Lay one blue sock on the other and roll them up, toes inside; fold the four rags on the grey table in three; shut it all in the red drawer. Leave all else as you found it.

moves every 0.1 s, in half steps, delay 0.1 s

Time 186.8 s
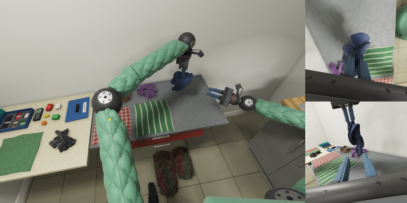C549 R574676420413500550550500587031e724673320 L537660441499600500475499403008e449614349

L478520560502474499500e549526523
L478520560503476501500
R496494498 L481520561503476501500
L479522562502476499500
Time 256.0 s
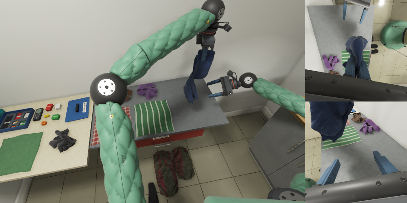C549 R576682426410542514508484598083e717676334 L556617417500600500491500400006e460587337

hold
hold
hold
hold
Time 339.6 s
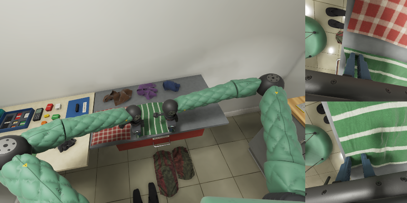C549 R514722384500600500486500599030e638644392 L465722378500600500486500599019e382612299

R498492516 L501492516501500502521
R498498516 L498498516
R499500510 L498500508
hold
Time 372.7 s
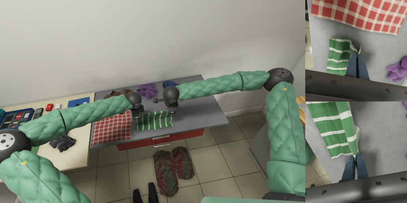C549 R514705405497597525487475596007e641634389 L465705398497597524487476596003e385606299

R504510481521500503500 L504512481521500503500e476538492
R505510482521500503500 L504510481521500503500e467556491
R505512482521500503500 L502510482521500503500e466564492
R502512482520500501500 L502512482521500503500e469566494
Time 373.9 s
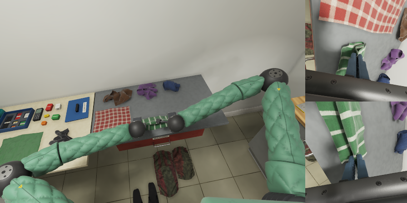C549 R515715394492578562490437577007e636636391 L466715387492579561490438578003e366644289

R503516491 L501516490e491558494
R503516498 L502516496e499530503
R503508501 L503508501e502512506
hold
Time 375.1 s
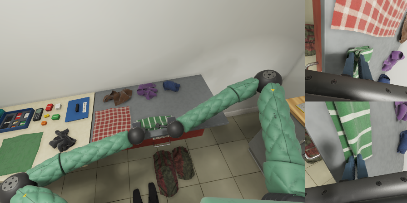C549 R514720391492576564491435576013e632638392 L464720384492576564490435575013e363660284

R503488498500500500507 L504486499500500500515e502518503
R503490493499500498500 L502488496
R502486492497500499507 L502488492497500499507
R502484492496500501500 L503486491496500501500
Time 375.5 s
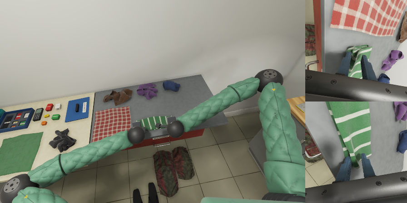C549 R514718390492577564490436576026e632637392 L465718384492577564490436576025e362663284

R504486492493500500504 L504484492494500499504
R503482491489500498500 L505480489489500498500
R503478486484500498504 L503476486483500499504
R503474483480500499500 L502474484480500499500
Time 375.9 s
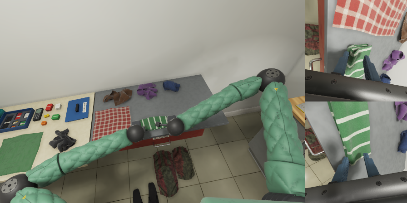C549 R514715389493580559490440580037e634635391 L465715382493580559489440579036e362661284

R504474485480500499505 L504474485481500496505
R504474485482500498500 L504472485482500498500
R504476485482500498500e507490496 L504474485482500498500e508478512
R502484492489500498500 L503484491489500498500
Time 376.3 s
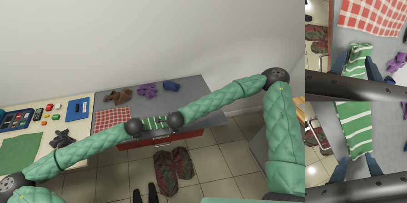C549 R515710385494588547489453587046e637633390 L465710379494588547488453587045e363656285

hold
L502498499498500501500
hold
R503498498
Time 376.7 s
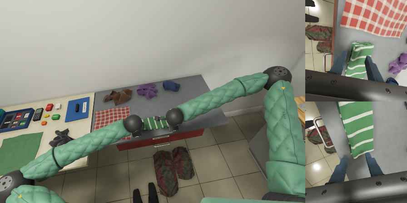C549 R515708385495590542488457590046e637631390 L465708378495590542488457590045e363653286

hold
hold
hold
R504498499
hold
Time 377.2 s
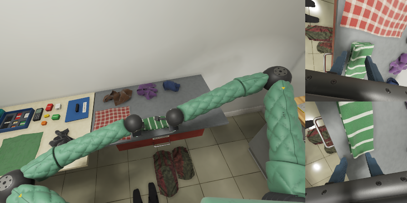C549 R515708384495590542488457590046e637632390 L465708378494591542488458590045e363653286

hold
hold
R475486502493500500500 L475488502494500499500
R448476506487498499503 L447476507489498498503
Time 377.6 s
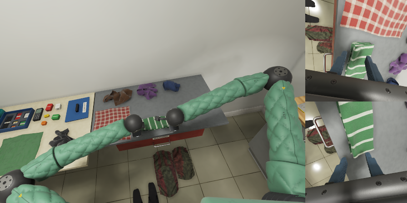C549 R515708385495590542488457590046e638632389 L465708378494591542488458590045e363653286

R436472509487496499500 L437472506487498499500
R438474508487498499500 L437474506487498499500
R440472507487498499500 L437472506487498499500e489492473
R442472507487498499500 L438472505487498499500e493490478
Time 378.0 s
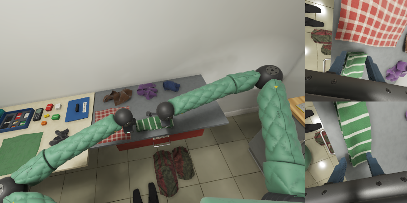C549 R503703386495594533487466593049e627631392 L452703380495594534486466593048e360652278

R441472508486498500500 L440470507486498497500e493494483
R441472508484498498503 L438470508486498497503e496496486
R441470508486496497500 L438472508486496500500e497494492
R442474510487496499500 L438476508486496500500e498494494
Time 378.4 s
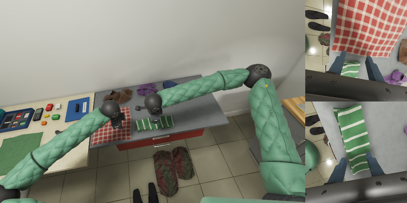C549 R489698389496597522485477596049e615629393 L438697381497597524484476596048e358650272

R437482521490498499500 L436482519490498499500
R431494529492500498500e424514505 L431492529492500498500
R425496536493500500500e418516504 L428496536490500499500
R427498534493500500500e422520502 L427498534491500501500
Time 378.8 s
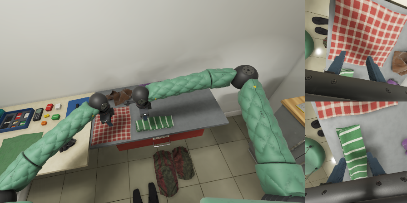C549 R474694393498599514483486598052e601630394 L423694385498599515483485597051e358648270

R431498534490500499500 L431496534493500500500
R430496535493500500500 L430494535492500498500
R428496536493500500500 L427494534492500498500
R427496534493500500500 L427496534493500500500
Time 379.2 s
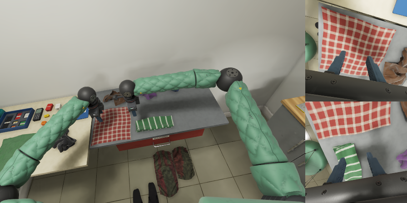C549 R458694401499600507483493598052e585633394 L406695394499600507483493598051e359649273

R428498533493500500500 L428496533493500500500
R435496532493500500500 L435496532493500500500
R460496519 L462494518496500501500
R489496505 L490494507
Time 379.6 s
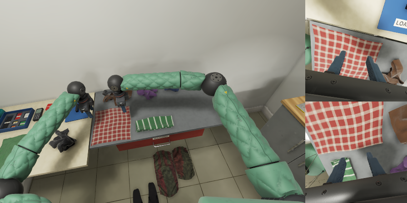C549 R441695409500600500483500598052e568637391 L390695401501600501483499598051e360649278

hold
hold
R502498499500500500500
hold
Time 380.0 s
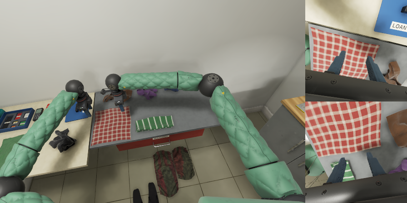C549 R440694410499600500483500598052e566637391 L389694402500600501483500599051e361649278

R502498499 L502500499
L503500501
hold
hold
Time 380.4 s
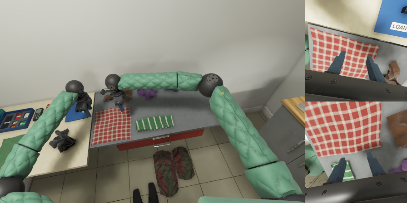C549 R440695410500600500483500598052e566637391 L388695402500600501483500598051e361649278

hold
R504522502500502500500 L504520502
R504548507 L507546507498502501500
R504560509500502500500 L509558511498504501500
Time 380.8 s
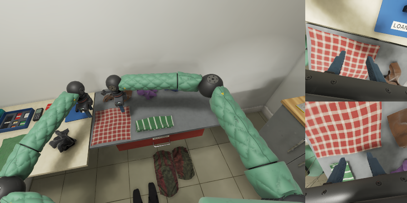C549 R440698410500600500483500599052e566638391 L389698403500600500483500599051e361650279

R504560509500504500503 L511556509500504500503e508520523
R506558508 L512556507
R506552506500502500500 L510550508500502500500
R504544502 L508542504
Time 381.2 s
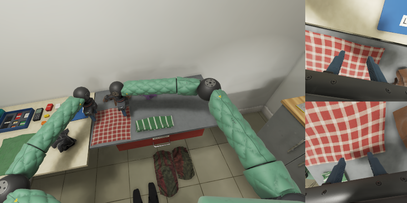C549 R440712413500600500485500599055e566646392 L391712405500600500485500599054e361654281

R503534501 L504532499
R502526499 L502528499
R503524498 L502524499
R503516498 L503514498
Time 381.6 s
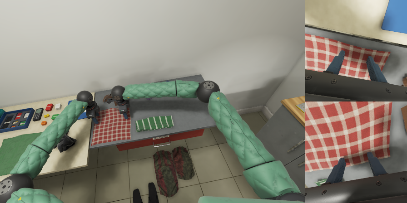C549 R441720413500600500486501599055e565651392 L391720406500600500486500599054e362657282

hold
L502496499
hold
hold
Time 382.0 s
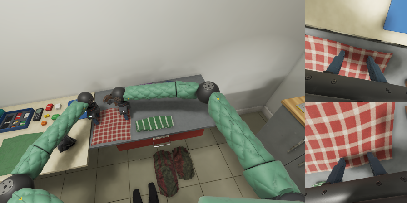C549 R441722413500600499486501599055e565652393 L391721406500600500486500599054e362658283

hold
L503494498
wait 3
R502498499
R502500499 L502500499
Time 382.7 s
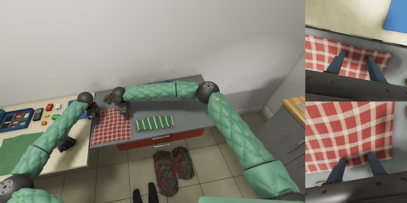C549 R441722413500600499486501599055e565652393 L391721406500600500486500599054e362658282

R502502499 L503502498
R502504499 L503502498
R502504499 L502502499
R503502498 L502502499
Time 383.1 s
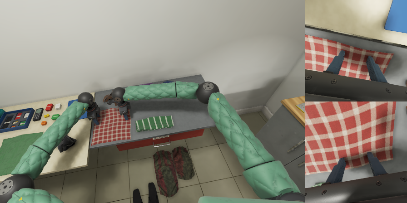C549 R441723413500600499486501599055e565653392 L391722406500600500486500599054e362659282

R503502498501500502492 L502500499501500502494
hold
R502502499 L502500499500500500497
L502502499500500500490
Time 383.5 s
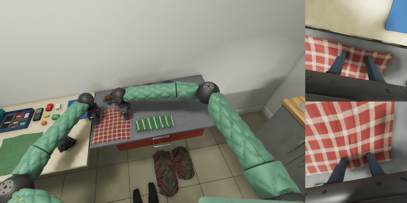C549 R441723413500600500486500599047e566653393 L391723406499600500486500599048e362659282

hold
R502504499 L502502499500500500509
hold
hold
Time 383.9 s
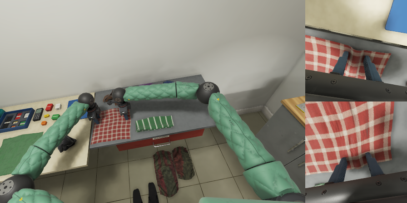C549 R441723413500600500486500599047e565653393 L391723406500600500486500599038e362659283

hold
R502502499
R502502499500500500495 L502502499500500500494
hold
L502502499500500500493
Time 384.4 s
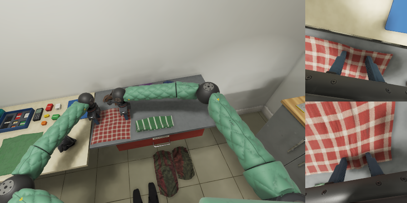C549 R441723413500600500486500599046e565653393 L391723406500600500486500599047e362659283

L502502499500500500490
R502504499
L503502498500500500509
R502502499
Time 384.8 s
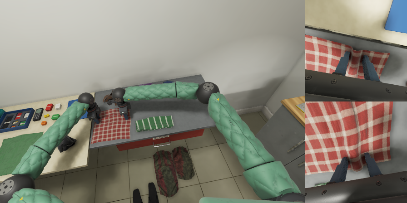C549 R441723413500600500486500599042e565653392 L391723406500600500486500599033e362659283

hold
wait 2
R502502499500500500493 L502500499500500500493
hold
L501502497
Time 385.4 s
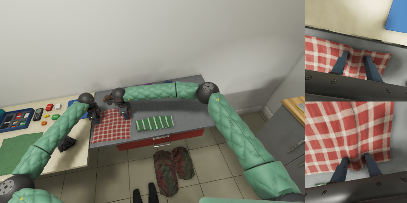C549 R441723413500600500486500599042e565653392 L391723406500600500486500599041e362659283

R503504498
R503502498498500501494 L502502499500500500494
hold
R502504499
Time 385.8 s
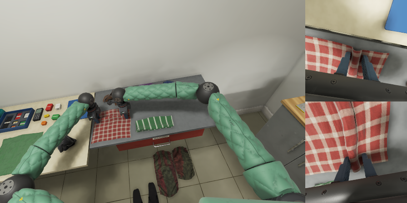C549 R441723413500600500486500599029e565653393 L391723406500600500486500599029e362659283

hold
R502502499500500500494 L502502496500500500494
hold
L502502499
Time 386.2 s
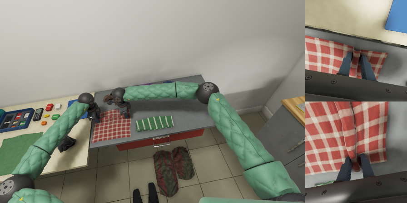C549 R441723413500600500486500599023e565653392 L391723406500600500486500599023e362659283

hold
R503504498500500500494 L502502499500500500494
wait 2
R502502496
R502502496498500501493 L501502497500500500494
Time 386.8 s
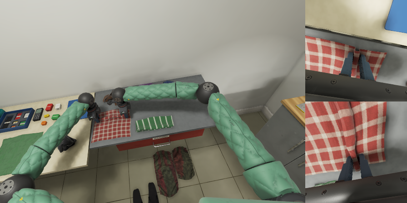C549 R441723413500600500486500599018e565653392 L391723406500600500486500599017e362659283

hold
R502504499500500500500
hold
R503502498500500500496 L503502498500500500495
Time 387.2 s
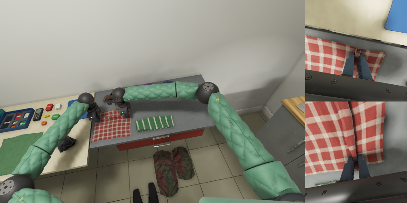C549 R441723413500600500486500599012e565653392 L391723406500600500486500599012e362659283

hold
hold
hold
R502504499500500500495 L502502499500500500495
hold
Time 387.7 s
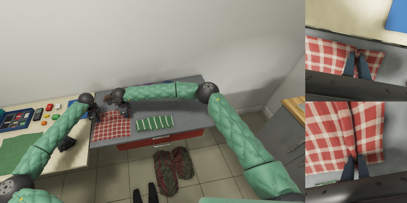C549 R441723413500600500486500599010e565653393 L391723406500600500486500599009e362659283

R502502499500500500495
R502502499500500500495
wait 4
R503498498 L502498496
R502494496499500503500 L502494496
R504490495 L502490496
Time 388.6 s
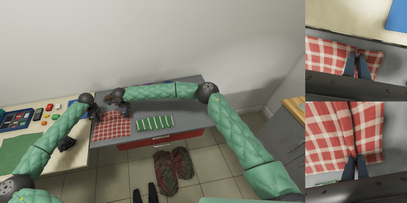C549 R441723413501600500486500599009e565653392 L391723406500600500486500599009e362659282

R504486495501498502500 L501486494
R504482492503498501500 L502482492503500501500
R505480489506500501500 L503478491
R505478489507500500500 L503478491506500501500
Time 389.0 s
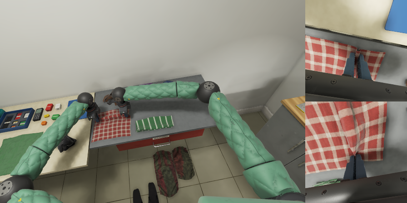C549 R441721412499600500485499599003e566652393 L391721405500600501486499599009e361658281

R503480491507500500500 L503478491507500503500
R503480491506500501500 L502478489506500501500
R505478489506500501500 L502478489507500500500
R506476484508502502500 L503476483508500502500
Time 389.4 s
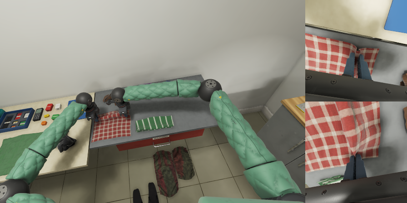C549 R441717410499600505485494599003e567648393 L392717403499600505486495599009e360657277

R506476477511500502500 L504474478511500502500
R507472474513500501500 L505472475513500501500
R506472477513500501500 L504472473511500502500
R506474477511500502500 L504472473511500502500
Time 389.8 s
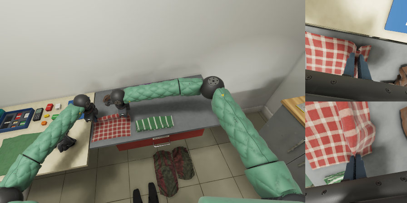C549 R442712406497599513486486598003e569643392 L392712399498599513486487598009e357657270

R508476476511500502500 L505474475513500501500
R508482476513500501500 L505482475513500501500
R507490474513500501500 L505490475514500503500
R507496474513500501500 L505496475514500503500
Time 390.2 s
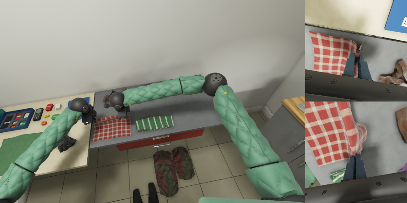C549 R443708401496597522486477596003e571637392 L393707393497598522486478596009e355657261

R505496475514500503500 L504496473514500503500e493502468
R505494475514500503500 L504494473514500503500
R507494474513500501500 L504494473514500503500
R507494474513502501500 L505494475513500501500
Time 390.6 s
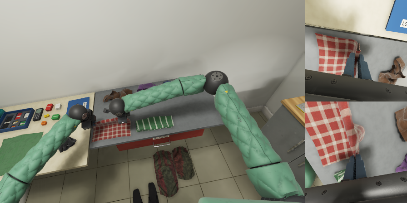C549 R443707395494595532486467594003e571634391 L394707388495595532486467594009e352657252

R508496476516502502500 L505496475513500501500
R506502477514500500500 L505502475514500503500
R506510477513500501500 L503510476514500503500
R507512478514500503500 L504512478514500503500
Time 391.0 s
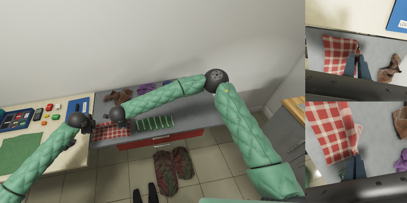C549 R444707390494591542487458590003e569630390 L395707383494591542487458590009e351659242

R507512478514500503500 L504512478514502503500
R504512478513500501500 L503512476514500503500
R506512477513500501500 L503512476513500501500
R506512477514500503500e476496492 L504512478514500503500
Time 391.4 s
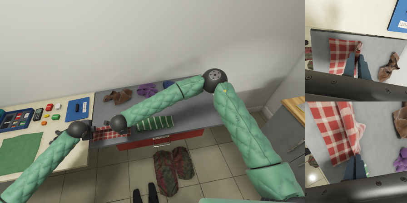C549 R445711385492586551488449585003e567629389 L395710378493586551488449585009e350661234

R507512478514500503500e473496492 L504514478514500503500
R507514481513500501500e471504493 L504516478511500502500
R504518481510500501500e473516496 L504518481510500501500
R505520482510500501500e473518496 L503522483508500502500
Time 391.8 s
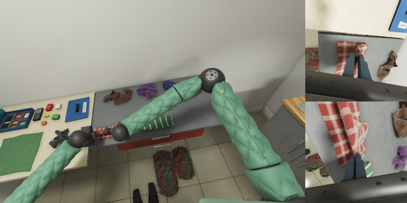C549 R445714381490580559489440579003e563627387 L396714373492580559489441580009e350663226

R506520484508500502500e476518497 L503522483508500502500
R505516489e482514498 L502516489
R502512496e484514498 L501512494
R502506499e487514499 L502506499
